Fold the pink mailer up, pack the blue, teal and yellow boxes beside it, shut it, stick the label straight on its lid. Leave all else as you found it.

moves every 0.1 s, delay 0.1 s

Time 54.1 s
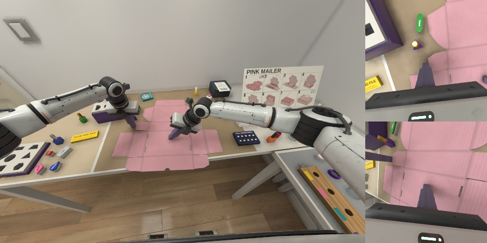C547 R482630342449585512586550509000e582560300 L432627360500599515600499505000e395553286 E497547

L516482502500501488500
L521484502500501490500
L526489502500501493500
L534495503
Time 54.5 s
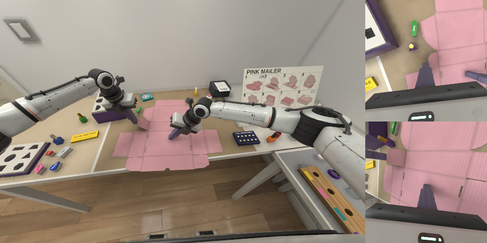C547 R482630342449585512586550509000e582560300 L439618360516598515599484503000e393552285 E497547

L536500504
L535505504
L533512503
L529521502
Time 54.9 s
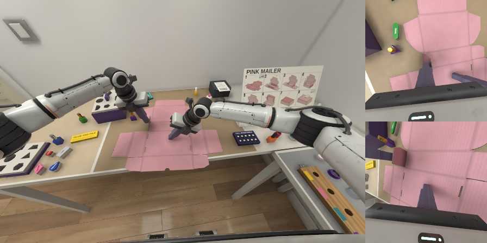C547 R481630342449585512586550509000e581560300 L453619361516598515599483503000e399553289 E497547

L523527502
L514527502e511509503
L506520502
L500500498500501499500
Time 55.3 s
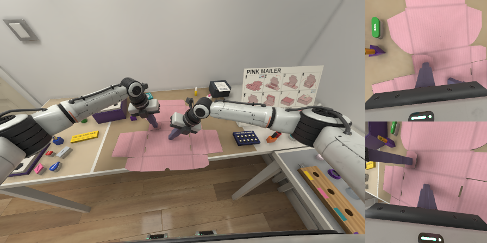C547 R481629342449585512586550509000e582560300 L461628361516598515599483503000e406557291 E497547

L497485493500504500500
L496483483501512501500
L497489471502521501500
L497494465502525502500
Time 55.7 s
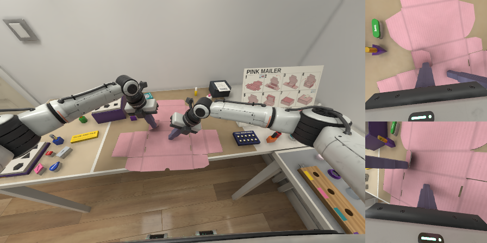C547 R481629342449585512586551509000e581559300 L461623355517597514598484490000e401555289 E497547

L498495464501526502500
L499496463501526502500e481494488
L500496463501525502500e483492489
L503498463500525502500
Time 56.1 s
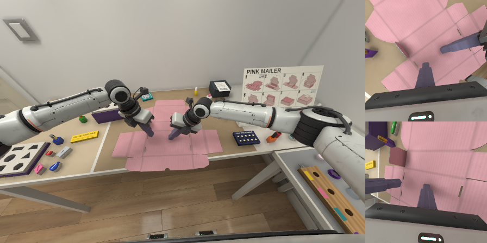C547 R481629342449585512586550509000e582559300 L460620338519598511587488453000e391554283 E497547

L506499465500526501500
L509501465500526501500
L511501465500525501500
L512502465500525501500
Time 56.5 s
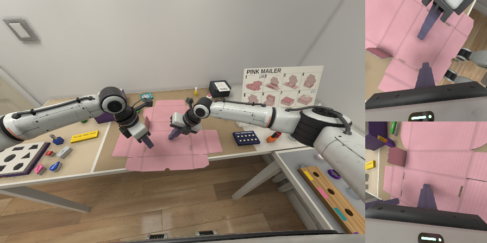C547 R481629342449585512586550509000e582560300 L463619322520598505563491423000e386553279 E497547

L513503465500525500500
L514504466500526500500
L514504466500526501500
L513506468500524501500
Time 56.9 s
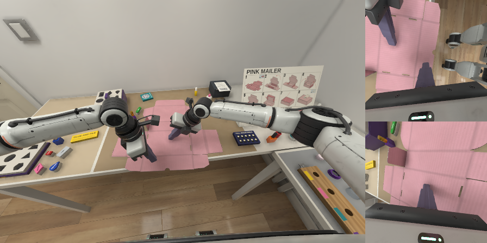C547 R481629342449585512586550509000e582560300 L469620306520598499529493404000e386554279 E497547

L511510473499521500500e507502505
L507518485499513500500
L502523496
L500522501
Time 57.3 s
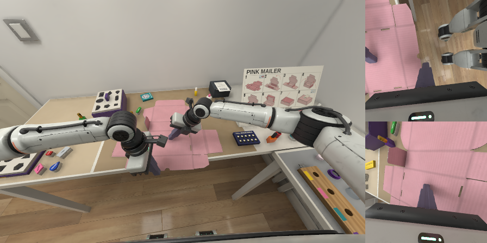C547 R481630342449585512586550509000e581560300 L473626296518598494504493400000e388556280 E497547

L500516503
L500508506
L500503509
L500501510
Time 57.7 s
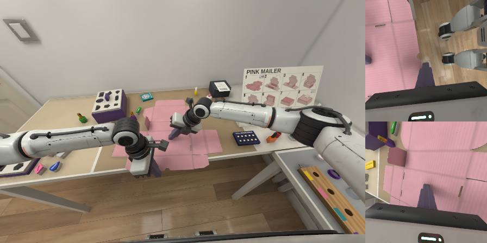C547 R481630342449585512586550509000e582560300 L473631297518598494504493400000e389559280 E497547

L499500510
hold
hold
L499496509504499500500
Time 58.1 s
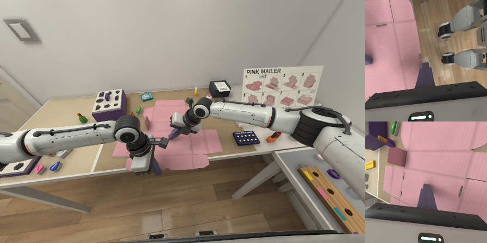C547 R481630342449585513586550509000e581560300 L473631298518598492503491400000e390559281 E497547

R505523497 L500490510507499500500
L499485512511499500500
L499481515514498500500
L499479520514498501500
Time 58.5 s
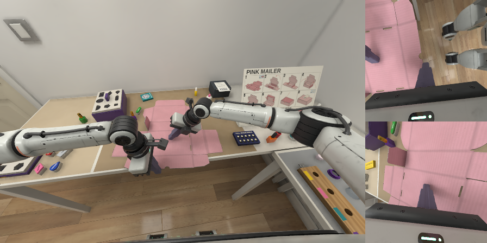C547 R481630342449585512586550509000e582560300 L473626300518598504505504400000e388556280 E497547

L499479526513499501500
L499483536509499500500
L498489543506499499500
L498500550
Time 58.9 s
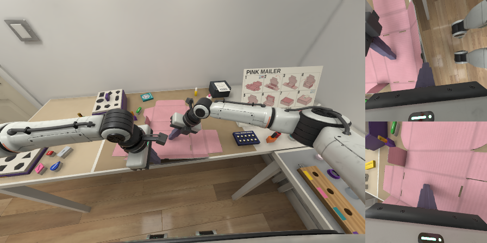C547 R482630343449585513586550509000e581560301 L473618308517597515505515401000e388553281 E497547

L497511545
L497516537e510502507
L497520527
L498516515
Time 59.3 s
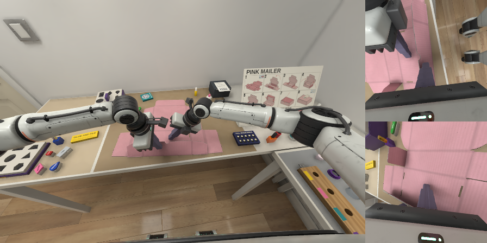C547 R481630342449585512586551509000e581560300 L472621324517597517505516402000e391553283 E497547

L498506506500499501500
L498491500499499501500
L496477495497497500500
L489472492495487499500
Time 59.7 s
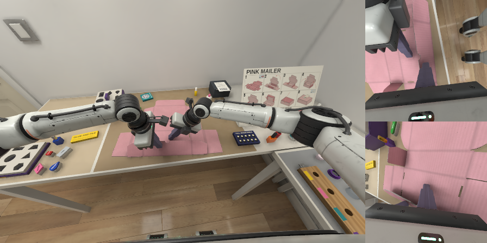C547 R481629342449585512586551509000e581560300 L471617324517597515507514401000e391551284 E497547

L482477490493475499500
L477484489492468499500
L475489488492465499500
L475493487492464499500e484492487
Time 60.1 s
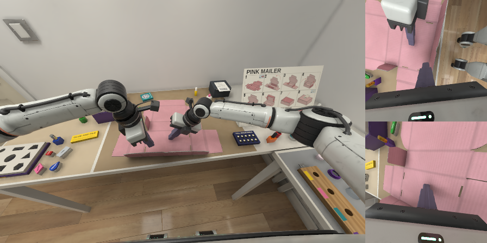C547 R481630342449585512586550509000e581560300 L462609318513599512549504413000e386548280 E497547

L475495485492464499500
L475498483494463500500
L475500482497463501500
L475503480499463501500
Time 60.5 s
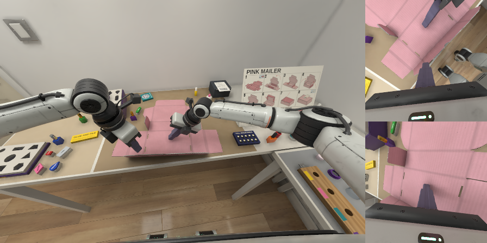C547 R481630342449585512586550509000e582560300 L453607311508599510585498447000e380546275 E497547

L476506479499464501500
L478513481499467501500
L482522484499473501500
L489537491498484501500
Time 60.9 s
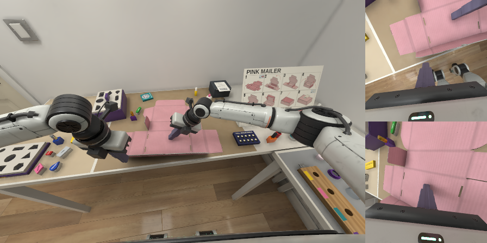C547 R481630342449585512586550509000e581560300 L443611302501599512600499495000e373547266 E497547

L496547500499495500500
L498537517501500498500e501511498
L498519532502501495500e500501500
L498504541502501492500
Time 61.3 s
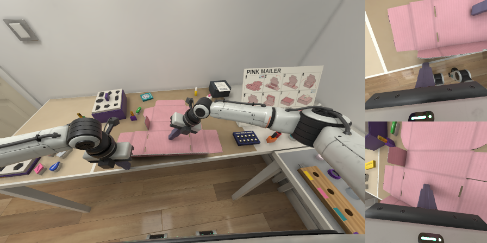C547 R481630342449585512586550509000e582560300 L441627305502599512600497504000e373553263 E497547

L501498542500501489500
L509495540496501487500
L519493536492501486500
L530491527490501491500
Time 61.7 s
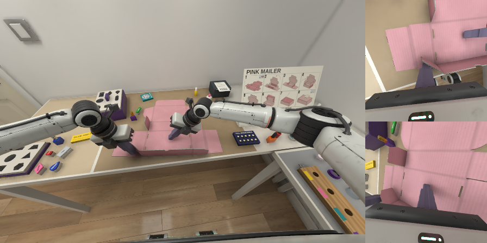C547 R481630342449585512586550509000e582560300 L443625322519598508598480503000e374553265 E497547

L538493514489501497500
L539500498489501500500
L536505487491501500500
L526508482495500497500
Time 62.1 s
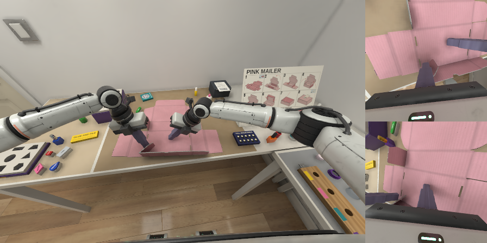C547 R481630342449585512586550509000e581560300 L459623324524597492597476505000e386555278 E497547

L517509483498500494500
L507507490
L502504497
hold
